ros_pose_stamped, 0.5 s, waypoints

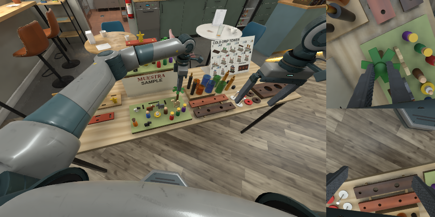R 479 -353 280, 0 0 -100, 0 100 0, 128. L 671 -37 160, 0 0 -100, -100 -8 0, 25. Base. Camera 130 6 639, 60 7 -80, 11 -99 0
right_pose: {position: {x: 0.4794, y: -0.3529, z: 0.2799}, orientation: {x: 0.000, y: -1.000, z: 0.000, w: 0.001}}
right_gripper: {position: 0.1280}
left_pose: {position: {x: 0.6715, y: -0.0372, z: 0.1595}, orientation: {x: -0.735, y: 0.678, z: 0.001, w: 0.001}}
left_gripper: {position: 0.0245}
base: {forward: 0.0000, left: 0.0000, turn_left: 0.000}

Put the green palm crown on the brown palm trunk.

right_pose: {position: {x: 0.4794, y: -0.3528, z: 0.2799}, orientation: {x: 0.000, y: -1.000, z: 0.000, w: 0.000}}
left_pose: {position: {x: 0.6716, y: -0.0372, z: 0.1520}, orientation: {x: -0.735, y: 0.678, z: 0.001, w: 0.001}}
left_gripper: {position: 0.0000}
